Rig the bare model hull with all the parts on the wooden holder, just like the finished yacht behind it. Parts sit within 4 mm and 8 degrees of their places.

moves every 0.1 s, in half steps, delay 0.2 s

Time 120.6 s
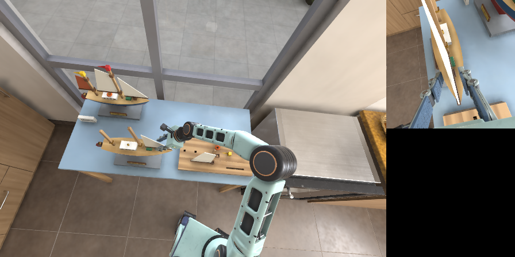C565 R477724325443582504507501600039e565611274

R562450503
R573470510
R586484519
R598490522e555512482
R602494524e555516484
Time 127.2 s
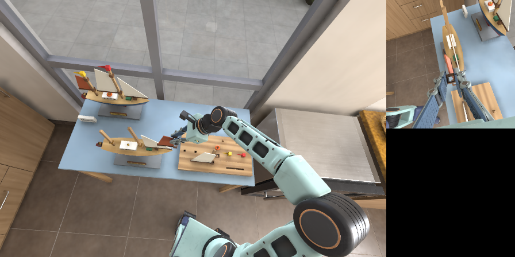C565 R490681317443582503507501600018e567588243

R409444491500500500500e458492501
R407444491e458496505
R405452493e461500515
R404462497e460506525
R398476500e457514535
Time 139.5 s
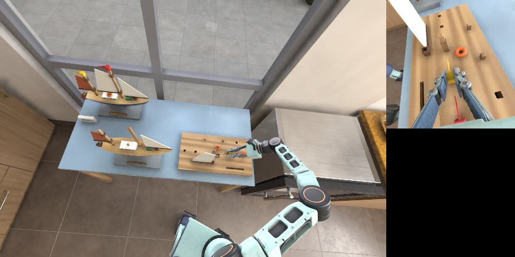C565 R580764328431572503506501600018e622661254

R472442504
R450434508
R431430509
R418432508500500498500e482442503
R414436509
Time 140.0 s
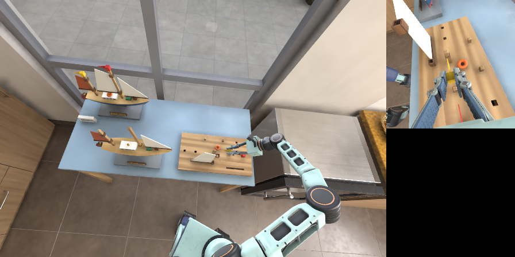C565 R573749329431573504506501600018e619647253

R412438509
R410440509
R408442507
R410442505e469458510
R410444503500500500500e467460511
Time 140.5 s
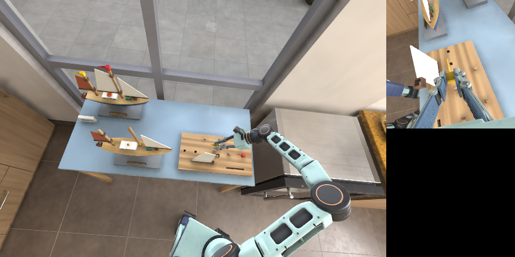C565 R549731331432574504506501600018e612632256

R408444501e465458511
R406444499e461458511
R408444497e459458511
R411446495e459460509
R409444493500500500500e456462507
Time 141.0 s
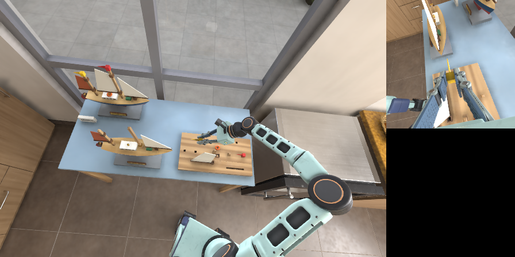C565 R524716331433574503506501600018e601620259

R407444489
R409444487
R411446485
R411444485500498500500
R412444483
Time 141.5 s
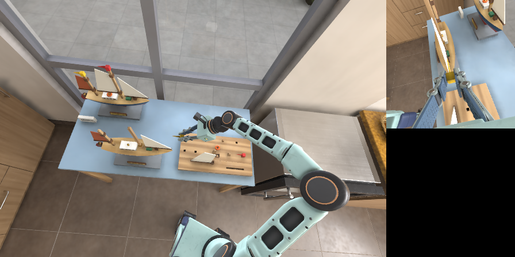C565 R499701328433574503506502600018e588609260

R412442481e454468496
R412442481e453470494
R412442481e447470494
R410444481500500500500e445472494
R410448481e444476496
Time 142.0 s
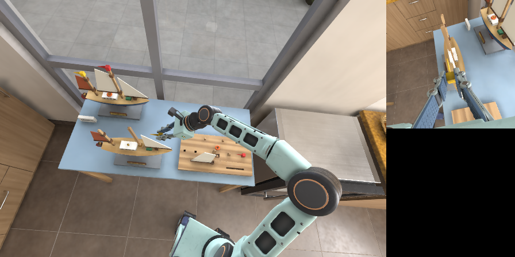C565 R475686322434575502505502600018e573599259

R406454481e442482501
R402464484500500500500e438490505
R397476486e435498513
R395490488502500500500e431504519
R395508492e432512525
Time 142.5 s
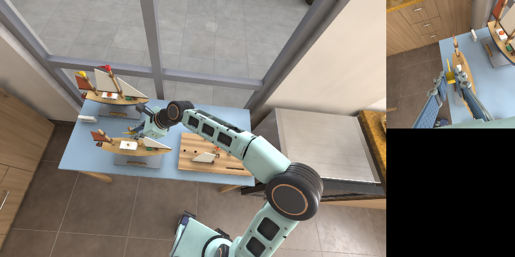C565 R449674317435576502505502600018e555596260

R397522494e428522532
R400534498500502500500e428528532
R404542501
R412550503
R422552504502502502500
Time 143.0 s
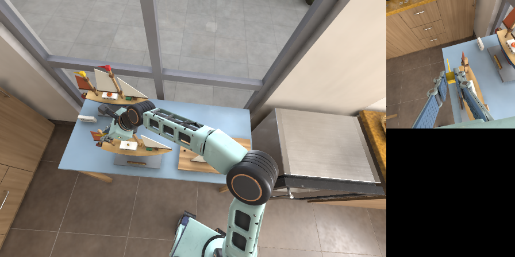C565 R421678315435576502505502600018e535602268

R446544504
R470532502
R488518503
hold
hold
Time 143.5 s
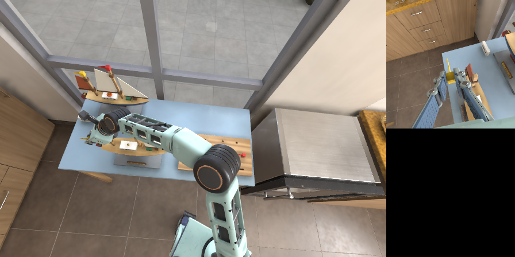C565 R405689315435576503506501600018e524609272

hold
hold
hold
R503502516
R505506534
R504508546
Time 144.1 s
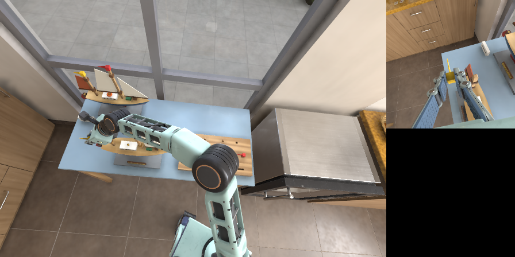C565 R405690316435576503506501600018e524610272

R504508548
R504508546
R503510540
R502514528
R501516514
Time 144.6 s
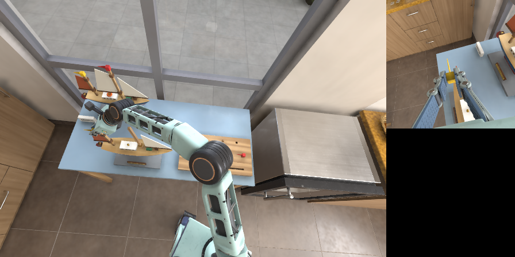C565 R406692328435576503506502600018e522617278

R500514504
R502514502500502500500e504508506
R502516500
R502516500
R500516498
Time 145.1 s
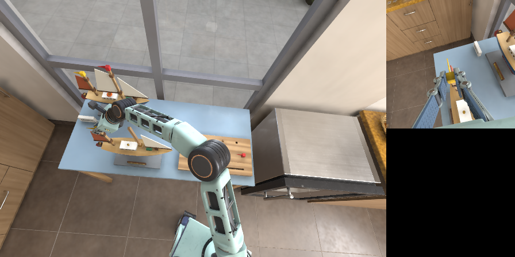C565 R406696330435576503507502600018e522620280

R500518500
R500512500
hold
hold
hold
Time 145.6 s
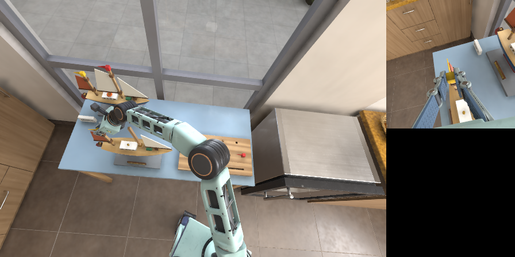C565 R406699330435576503507502600018e522621280

R500500500500500500512
hold
hold
hold
hold
hold
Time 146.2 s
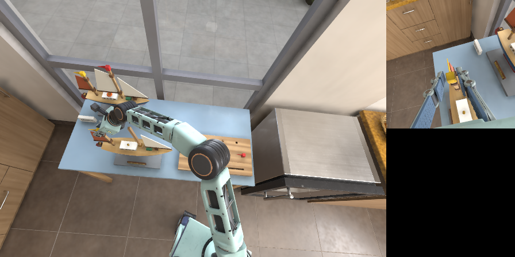C565 R406699330435576503507502600031e522621280

R506480500
R514456499
R520440498
R526436498500500500523
R542436497
R562442493500498502500
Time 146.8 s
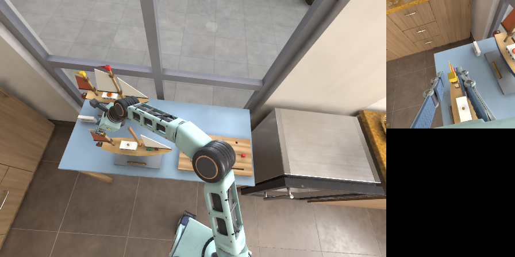C565 R410688330435576504507501600032e526615277

R584452491e577462480
R598462490500498502500e588464477
R604474490498498504500
R606484490498498504500
R606498494498498504500
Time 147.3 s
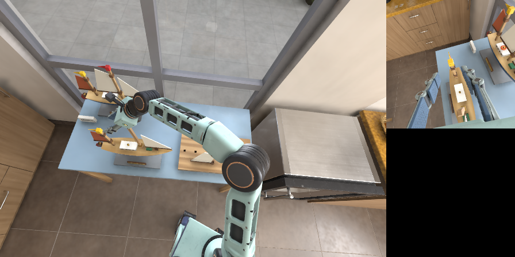C565 R433676328433574504506501600054e546604270

R608512496
R604526500500498504500e581508488
R599538504500498504500e582520494
R595550509498500504500
R593556511498498504500
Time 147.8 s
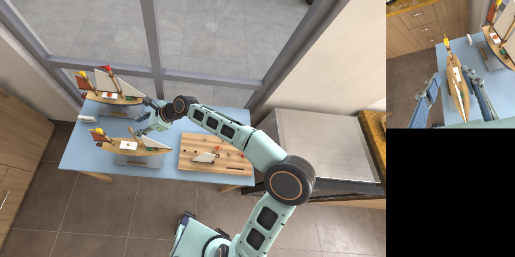C565 R461680328430571504505500600054e569603265

R591556513498498504500
R591552513
R591552513500498502500
R595554513500498502500e564546497
R595554513500498502500
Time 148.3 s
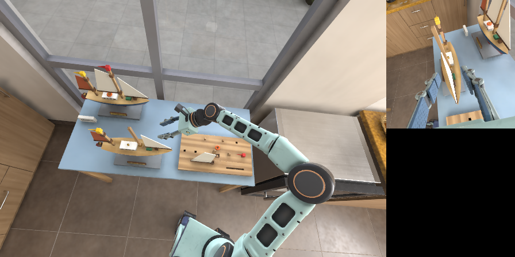C565 R486694331427568503504501600054e586612264

R591552511500498502500
R591554509
R589556509500500502500
R593558509
R591558507500498502500e544552493
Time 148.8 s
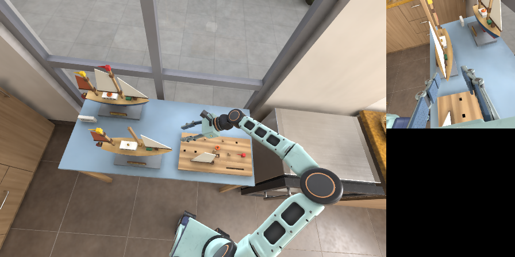C565 R511709335425566502503501600054e601625263

R589558507e540554493
R591562507e534552493
R589560505500500500500e530552494
R589562505
R587564505500498500500
